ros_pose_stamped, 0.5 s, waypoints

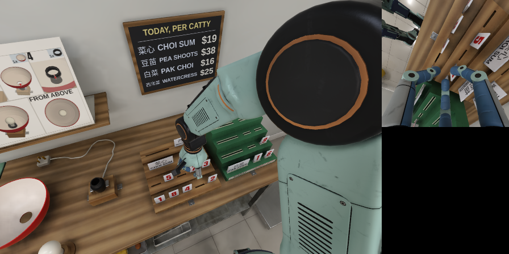R 354 130 940, -1 -2 -100, 98 21 -1, 23, tips 0 -20 147, 17 10 146, -17 10 147. Base. Head -10 48. Camera 49 196 1535, 66 -12 -74, -18 -98 0
pose: {position: {x: 0.3540, y: 0.1297, z: 0.9397}, orientation: {x: 0.630, y: 0.777, z: -0.011, w: 0.003}}
gripper: {position: 0.0234}
thumb: {thumb_x: 0.0000, thumb_y: -0.0197, thumb_z: 0.1466}
index: {index_x: 0.0172, index_y: 0.0101, index_z: 0.1463}
middle: {middle_x: -0.0169, middle_y: 0.0099, middle_z: 0.1467}
base: {forward: 0.0000, left: 0.0000, turn_left: 0.000}
head: {pan: -0.181, tilt: 0.840}

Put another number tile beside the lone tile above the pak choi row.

pose: {position: {x: 0.3072, y: 0.2757, z: 0.9045}, orientation: {x: 0.632, y: 0.775, z: -0.005, w: -0.001}}
gripper: {position: 0.0238}
index: {index_x: 0.0172, index_y: 0.0100, index_z: 0.1459}
middle: {middle_x: -0.0167, middle_y: 0.0097, middle_z: 0.1460}
head: {pan: -0.181, tilt: 0.842}
